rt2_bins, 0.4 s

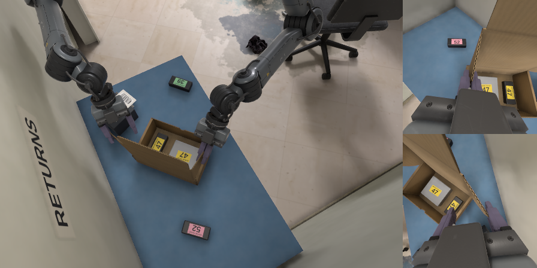R 537 10 182, 34 36 -87, 74 -68 0, 70. L 510 281 167, 71 -5 -71, -7 -100 0, 7. Camera 726 384 988, -33 -16 -93, -39 92 -2

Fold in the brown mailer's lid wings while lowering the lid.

0 90 143 127 129 129 153 66 128 128 128 128 128 128 254
